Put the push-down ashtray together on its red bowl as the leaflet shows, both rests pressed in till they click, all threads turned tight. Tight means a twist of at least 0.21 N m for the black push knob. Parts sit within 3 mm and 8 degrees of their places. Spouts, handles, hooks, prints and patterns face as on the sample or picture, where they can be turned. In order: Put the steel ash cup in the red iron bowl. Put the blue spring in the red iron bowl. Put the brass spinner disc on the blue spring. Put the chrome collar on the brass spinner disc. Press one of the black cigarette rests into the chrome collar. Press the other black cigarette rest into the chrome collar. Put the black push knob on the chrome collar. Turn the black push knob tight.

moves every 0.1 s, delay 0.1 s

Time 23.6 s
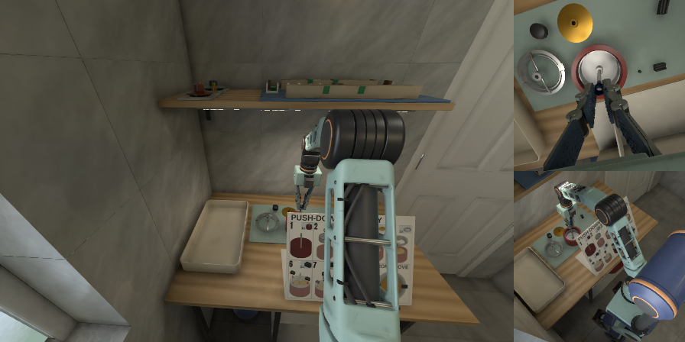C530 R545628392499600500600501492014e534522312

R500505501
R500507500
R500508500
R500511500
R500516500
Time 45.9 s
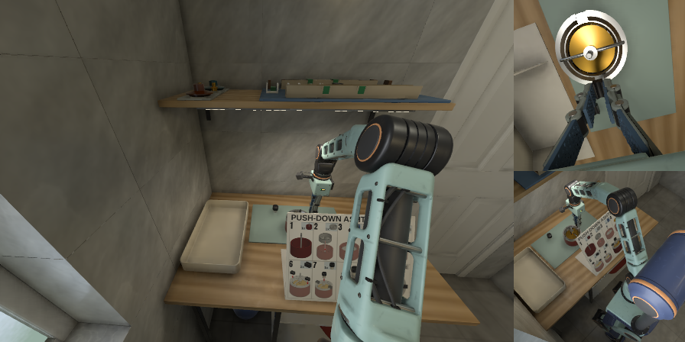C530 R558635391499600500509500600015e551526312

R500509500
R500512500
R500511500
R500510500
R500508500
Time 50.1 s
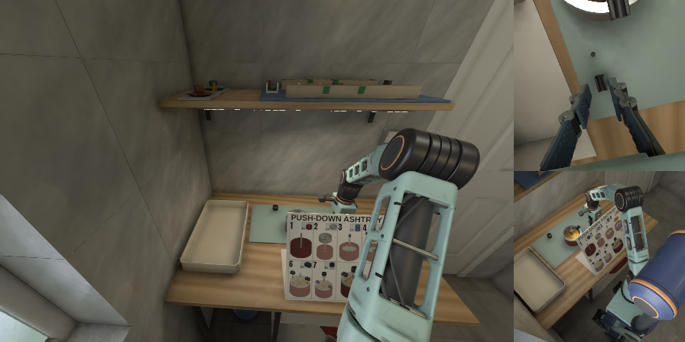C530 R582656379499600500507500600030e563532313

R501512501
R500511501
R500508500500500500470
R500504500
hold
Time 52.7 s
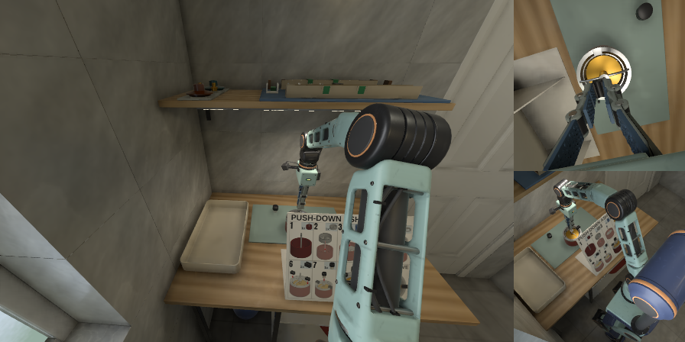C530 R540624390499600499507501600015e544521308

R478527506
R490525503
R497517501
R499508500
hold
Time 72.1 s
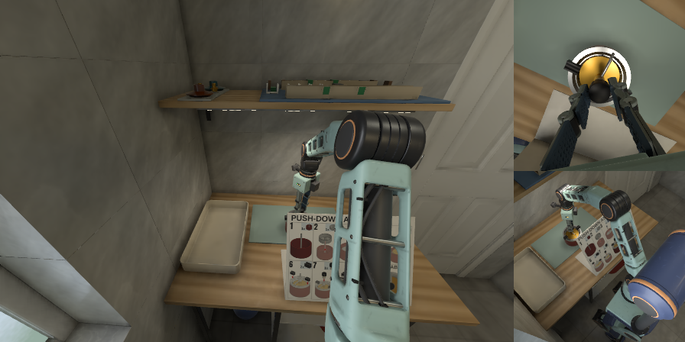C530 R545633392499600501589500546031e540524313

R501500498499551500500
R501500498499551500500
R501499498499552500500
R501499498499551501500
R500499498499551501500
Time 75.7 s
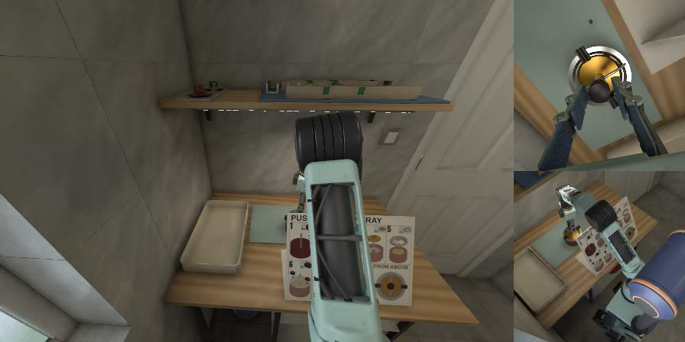C530 R545633392499600500486500401041e526524315

R500500500500446500500
R500500500500445500500
R501501500500445500500
R500501500500445500500
R500500500500446500500
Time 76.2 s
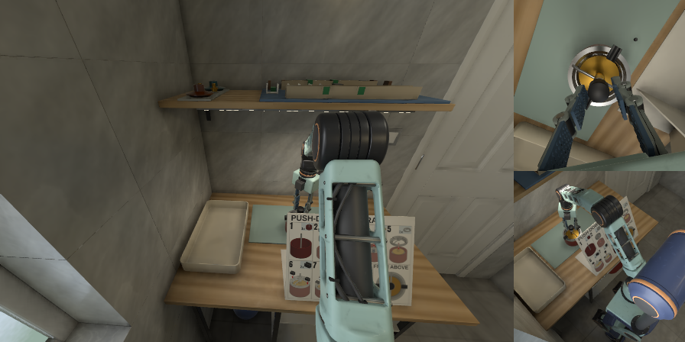C530 R545633392499600500578500438041e533524314

R500500499500445500500
R500500500500445500500
R500500500500446500500
R500500500500445500500
R500500500500446500500
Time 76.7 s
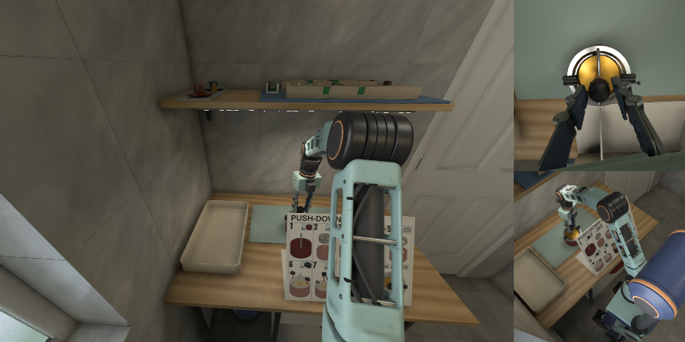C530 R545633392499600500593501536041e540524313

R500500500500446500500
R500500500500445500500
R500501500500445500500
R500500500500446500500
R500500500500446500500
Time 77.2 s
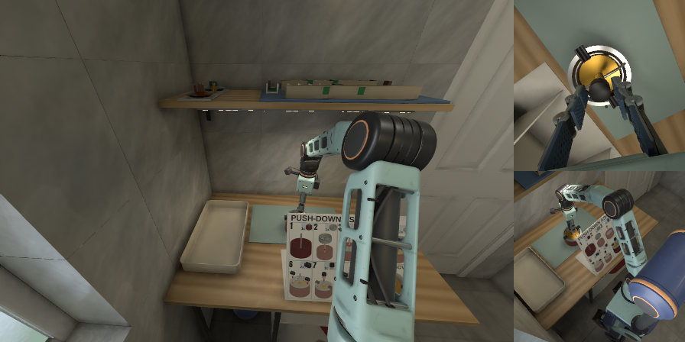C530 R545633392499600500525500597041e546525313

R500500500500445500500
R500500500500446500500
R500500500500446500500
R500500500500446500500
R500501500500446500500e519507498
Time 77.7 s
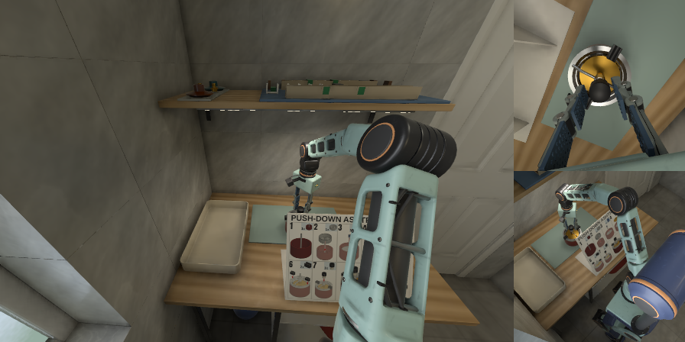C530 R545633392500600500422500563041e555527312

R500501500500457501484
R501500500500478501500
hold
R500500499500499500500
hold
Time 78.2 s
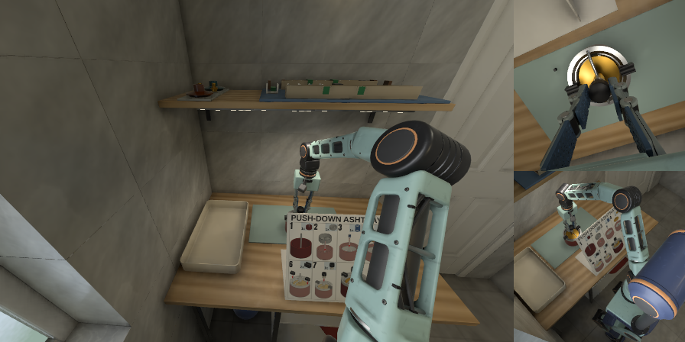C530 R545633392499600500402499517031e560529312

R500500499500500500493
R500500499500501500504
hold
R500500499500500500500
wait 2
R500500499500522500500
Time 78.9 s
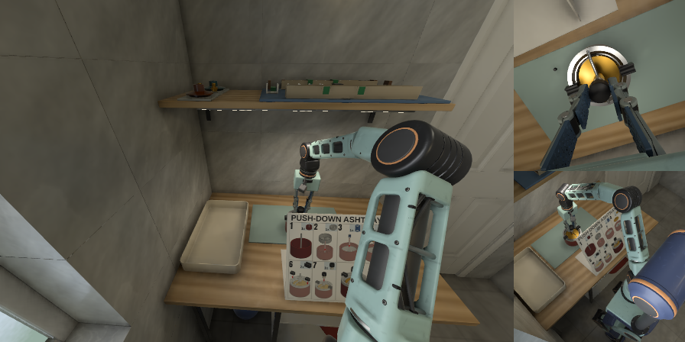C530 R545633392499600500401499517031e559529311

R500500499500544500500
R500500499500551500500
R500500499499552500500
R500500499499553500500
R501500499500552500500
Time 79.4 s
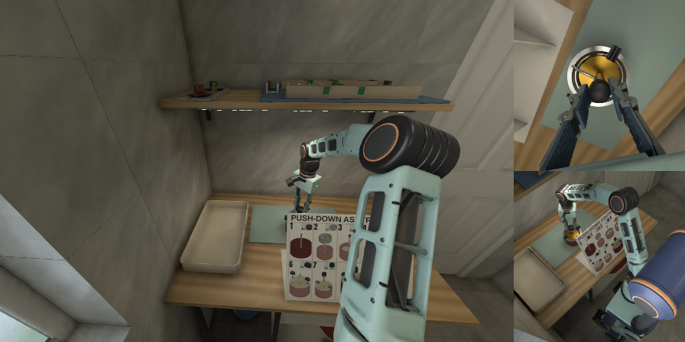C530 R545633392499600500452499588031e552526312

R501500499499553500500
R501500499499554500500
R501500499499553500500
R501500499499552500500
R501500499499552500500
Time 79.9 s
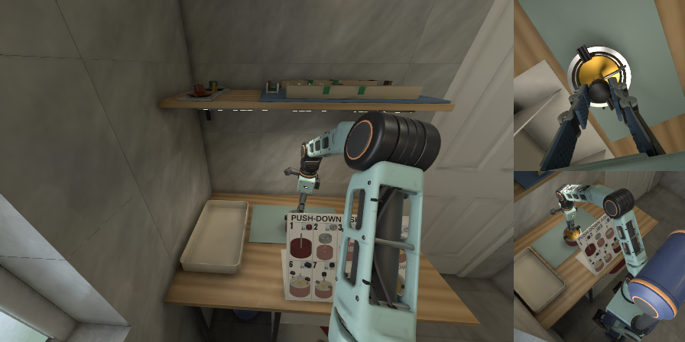C530 R545633392499600501547500588031e545524312

R501500499499552500500
R501500499499553500500
R501500499499553500500
R501499499499552500500
R501499499499553500500
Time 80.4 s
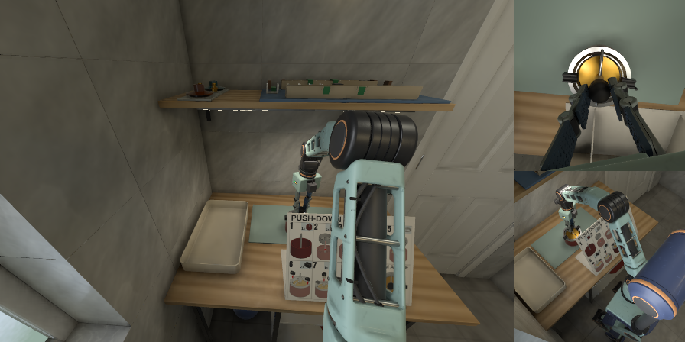C530 R545633392500600501599500511031e537524313

R501499499499553501500
R501499499499552501500
R501499499500552500500
R500499499500552500500
R500499499500553500500
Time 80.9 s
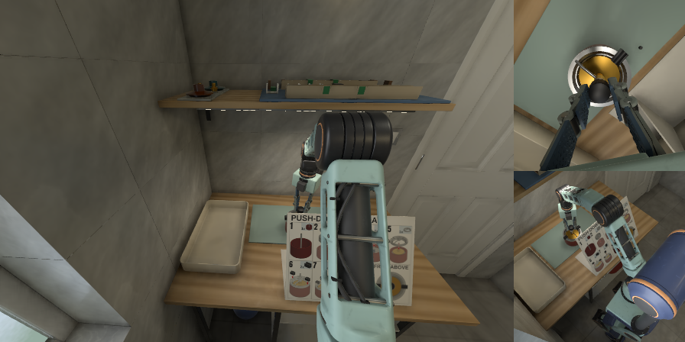C530 R545633392499600500563500423031e531524314

R500499499500552500500
R500499499500552500500
R500499499500552500500
R500499499500552500500
R500499499500552500500
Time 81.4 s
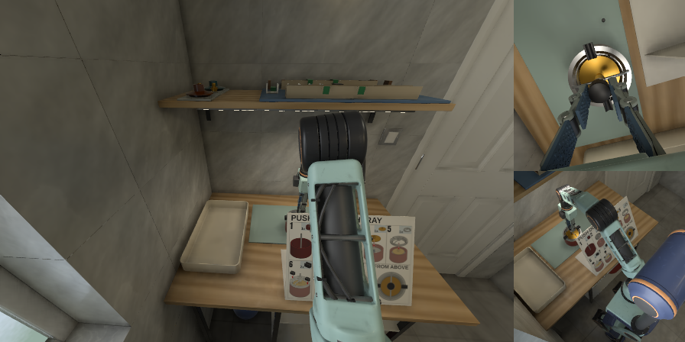C530 R545633392499600500470500404031e524525316

R500499499500552500500
R500499499500552500500
R500499499499552500500
R500499499499551500500
R500499499499552500500
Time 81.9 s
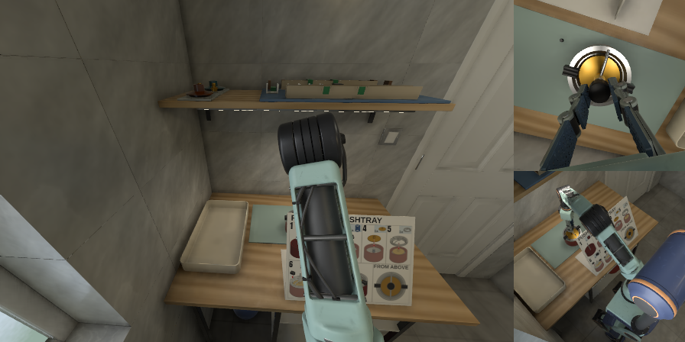C530 R545633391499600500404499471031e516527317

R500499499500548500500
R500499499500530500500
R501499499500511500500
hold
hold
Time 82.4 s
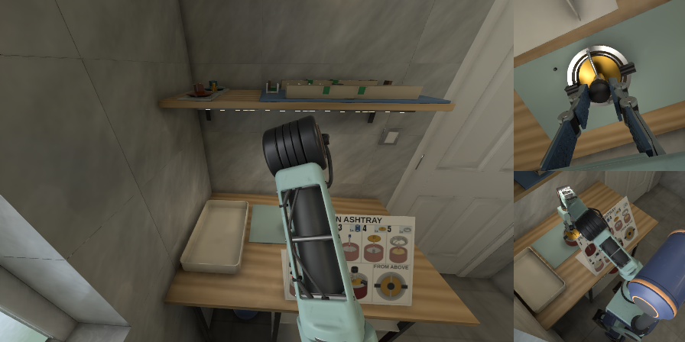C530 R545633391499600500402499518031e513528318

R501499500499500500510
hold
R500499500500499500500
hold
R499500500500487500500
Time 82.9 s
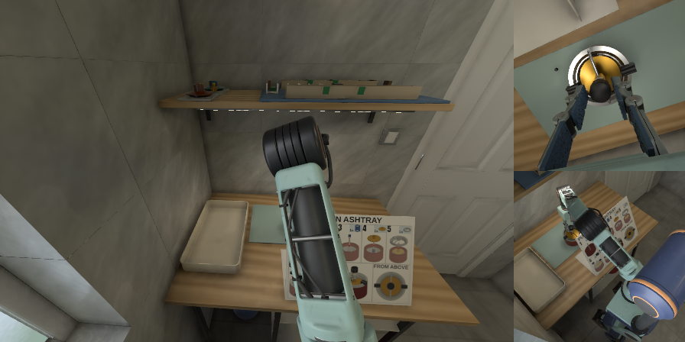C530 R545633391499600500402499517041e513529318

R500501500500465500500
R501500500500450500500
R500499500500446500500
R500500501500445500500
R500501500500445500500
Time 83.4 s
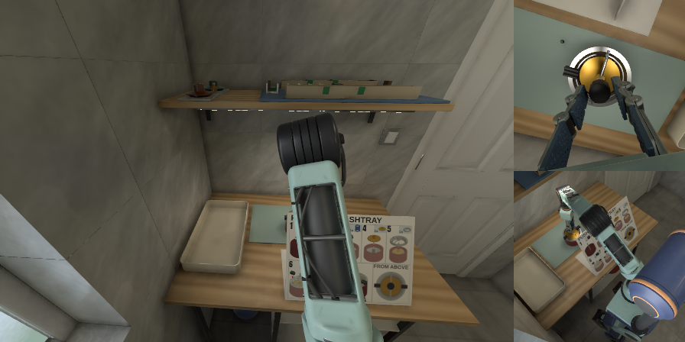C530 R545633392500600499423499436041e519526317

R500500500500446501500
R500499500500445501500
R500500500500446500500
R500500500500446500500
R500500500500445500500
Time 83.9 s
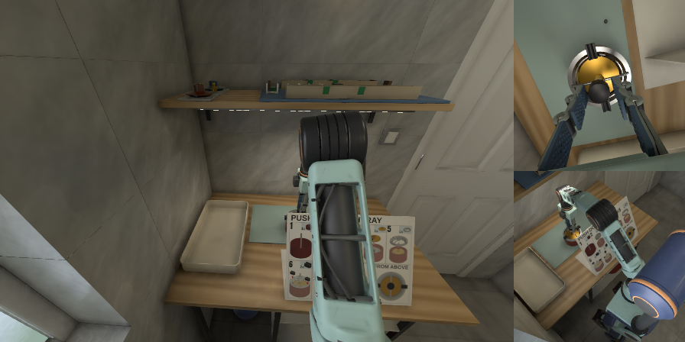C530 R545633391499600499517500401041e527525315

R500500500500446500500
R499500500500445500500
R500500500500445500500
R500500500500445501500
R500501500500445501500
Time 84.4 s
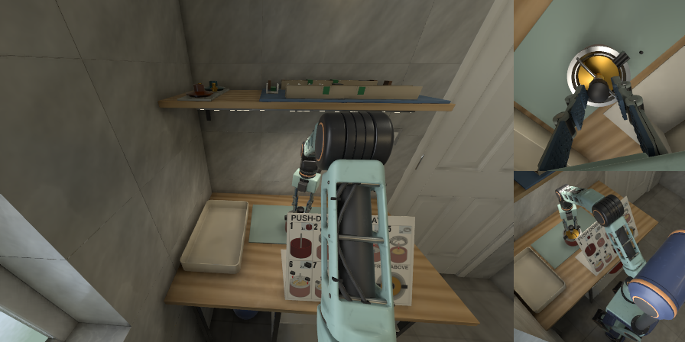C530 R545633391499600500593500464041e534524314

R500500500500445500500
R500500500500445500500
R500500500500446500500
R500501500500446500500
R500501500500446500500e517502498
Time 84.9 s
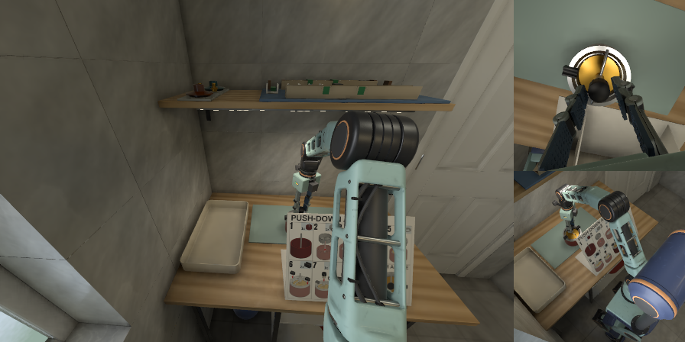C530 R545633392499600500578501563041e541524313

R500500500500445500500
R500500500500446500500
R499500500500445500500
R500500500500445500500
R500500500500446501500
